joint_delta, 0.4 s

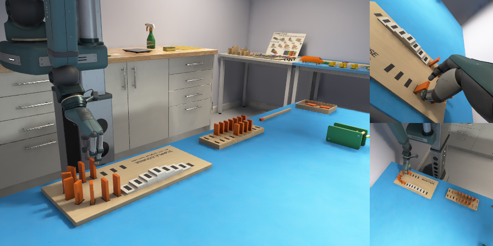R joints -85 52 134 -43 -4, 79 404 71, 4 0 -100, 2 100 0, 18, tips 15 24 125, 15 70 125, 6 43 73. Torso joints 722. Base. Camera 449 1132 433, -67 -68 -31, -72 70 2

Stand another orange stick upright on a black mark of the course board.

R480466496530534500t500499500i500499500m500500501 B500500500
